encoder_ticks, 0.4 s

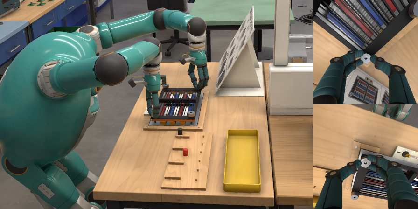R joints 129 78 -85 130 -72 83 155, 390 -166 50, 0 0 -100, -25 97 0, 13, tips 0 -18 144, 12 11 146, -12 12 146. L joints 119 53 -73 91 -81 95 -169, 539 93 50, 0 1 -100, -58 82 1, 13, tips 0 18 144, 12 -12 146, -12 -12 146. Torso joints 364. Base. Camera 575 -1830 779, -10 92 -39, 100 8 -6
3521,2930,1081,3528,1228,2993,3809,13,0,-18,144,12,11,146,-12,12,146,3404,2647,1222,3085,1121,3132,124,13,0,18,144,12,-12,146,-12,-12,146,364,0,0,2048

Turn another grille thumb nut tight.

3520,2929,1085,3523,1231,2997,3784,18,0,-22,144,12,14,146,-12,16,146,3405,2647,1222,3087,1121,3131,148,18,0,21,145,12,-16,146,-12,-15,147,364,0,0,2048
